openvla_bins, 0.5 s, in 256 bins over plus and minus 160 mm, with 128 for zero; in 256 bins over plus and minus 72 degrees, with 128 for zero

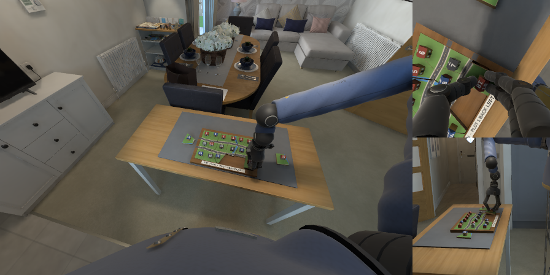R 257 134 788, 9 52 85, 17 83 -53, 15, tips 0 -20 177, 15 16 178, -15 19 178. Base. Camera 767, 0 -64 -77

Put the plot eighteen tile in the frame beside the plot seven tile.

129 135 133 127 128 128 22 128 126 129 128 129 128 128 129 128 128 128 128
